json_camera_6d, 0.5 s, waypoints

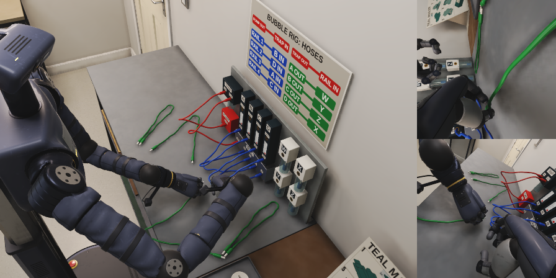R 24 207 1257, -15 72 67, -24 -69 69, 12, tips 18 28 107, 18 66 108, 6 44 74, -10 40 66, -22 39 59. L -40 188 1395, 42 5 91, -82 -40 40, 0, tips 15 -37 124, 16 -57 125, 7 -45 63, -10 -43 56, -22 -42 51. Base. Camera 1157, 0 -71 -71
{"right": {"position": [0.024, 0.207, 1.257], "rotation": [-0.959, 0.055, -0.278, -0.238, -0.687, 0.686], "gripper": 0.012, "thumb": [0.018, 0.028, 0.107], "index": [0.018, 0.066, 0.108], "middle": [0.006, 0.044, 0.074], "ring": [-0.010, 0.040, 0.066], "little": [-0.022, 0.039, 0.059]}, "left": {"position": [-0.040, 0.188, 1.395], "rotation": [-0.385, 0.914, 0.123, -0.823, -0.401, 0.402], "gripper": 0.000, "thumb": [0.015, -0.037, 0.124], "index": [0.016, -0.057, 0.125], "middle": [0.007, -0.045, 0.063], "ring": [-0.010, -0.043, 0.056], "little": [-0.022, -0.042, 0.051]}, "base": [0.000, 0.000, 0.000]}

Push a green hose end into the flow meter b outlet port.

{"right": {"position": [0.054, 0.348, 1.209], "rotation": [-0.959, -0.279, 0.055, 0.239, -0.688, 0.686], "gripper": 0.012, "thumb": [0.018, 0.028, 0.107], "index": [0.018, 0.066, 0.108], "middle": [0.006, 0.044, 0.074], "ring": [-0.010, 0.040, 0.065], "little": [-0.021, 0.039, 0.059]}, "left": {"position": [-0.040, 0.188, 1.395], "rotation": [-0.386, 0.914, 0.124, -0.823, -0.402, 0.403], "gripper": 0.000, "thumb": [0.020, -0.065, 0.112], "index": [0.022, -0.029, 0.112], "middle": [0.006, -0.045, 0.063], "ring": [-0.010, -0.043, 0.056], "little": [-0.021, -0.041, 0.052]}, "base": [0.000, 0.000, 0.000]}
